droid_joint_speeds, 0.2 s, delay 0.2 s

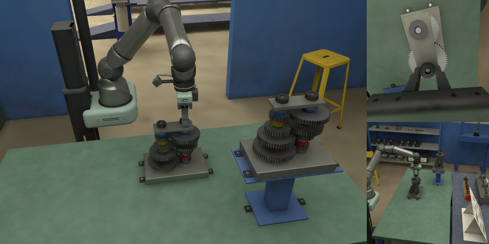R joints 20 40 -63 88 37 75 99, 307 -474 217, 1 0 -100, 13 99 0, 31. Torso joints 477. Base. Camera 170 -1362 797, 12 83 -55, 99 -16 -2

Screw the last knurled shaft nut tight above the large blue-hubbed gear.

[-0.14, 0.23, -0.38, 0.04, 0.33, 0.15, 1.79, 1.00, -0.001, 0.000, 0.000, 0.00]
